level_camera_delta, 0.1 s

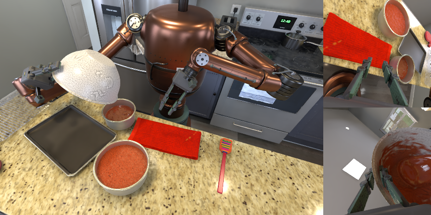R -335 343 533, 82 -51 -27, 57 70 42, 18. L 49 576 592, -47 83 -31, -88 -41 24, 37. Camera 712, 3 70 72, 100 -4 0

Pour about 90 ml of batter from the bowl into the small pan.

R488517492507500490483 L500500500
